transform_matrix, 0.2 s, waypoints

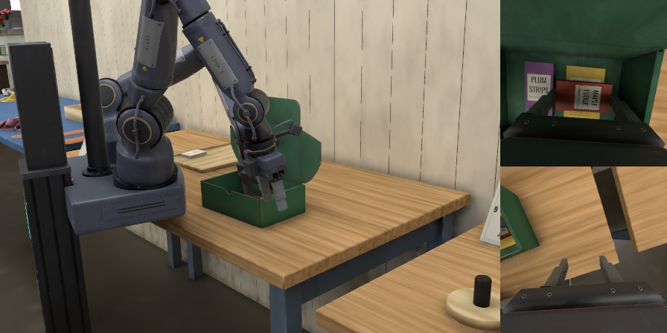R 288 -407 127, 21 0 -98, 1 -100 0, 60. L 379 -160 31, 20 7 -98, 29 -96 0, 99. Base. Camera -237 -1451 531, 40 88 -27, 91 -42 -4
right matrix: 0.977 0.013 0.212 0.288 0.013 -1.000 0.001 -0.407 0.212 0.001 -0.977 0.127; gripper: 0.060
left matrix: 0.936 0.289 0.202 0.379 0.282 -0.957 0.065 -0.160 0.212 -0.004 -0.977 0.031; gripper: 0.099
base: 0.000 0.000 0.000

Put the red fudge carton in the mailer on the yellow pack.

right matrix: 0.977 0.013 0.213 0.289 0.013 -1.000 0.001 -0.407 0.213 0.001 -0.977 0.127
left matrix: 0.936 0.288 0.202 0.379 0.281 -0.957 0.064 -0.159 0.212 -0.003 -0.977 0.029; gripper: 0.110
